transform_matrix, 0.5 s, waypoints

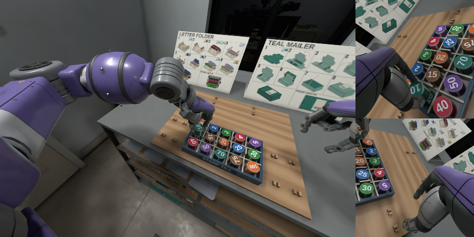R 500 -202 151, 0 0 -100, 77 63 0, 29, tips 15 16 124, 15 77 126, 7 44 74, -10 40 66. L 463 92 81, 0 0 -100, -81 59 0, 17, tips 15 -24 124, 15 -68 125, 6 -44 63, -10 -43 56. Base. Camera 178 37 398, 64 32 -70, 45 -89 0
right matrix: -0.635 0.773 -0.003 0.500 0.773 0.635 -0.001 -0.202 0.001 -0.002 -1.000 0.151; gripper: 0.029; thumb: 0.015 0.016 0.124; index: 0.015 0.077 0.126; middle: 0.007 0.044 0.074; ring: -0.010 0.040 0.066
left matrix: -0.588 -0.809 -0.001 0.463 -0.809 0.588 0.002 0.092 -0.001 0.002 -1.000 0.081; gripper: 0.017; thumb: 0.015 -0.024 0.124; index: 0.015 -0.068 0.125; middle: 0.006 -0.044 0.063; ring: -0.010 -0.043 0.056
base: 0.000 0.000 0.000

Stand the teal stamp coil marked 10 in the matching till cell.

right matrix: -0.637 0.771 0.005 0.500 0.771 0.637 -0.003 -0.202 -0.005 0.002 -1.000 0.151; gripper: 0.030
left matrix: -0.593 -0.806 -0.003 0.462 -0.805 0.593 -0.006 0.094 0.006 -0.002 -1.000 0.056; gripper: 0.002; thumb: 0.016 -0.035 0.122; index: 0.016 -0.057 0.123; ring: -0.011 -0.043 0.056
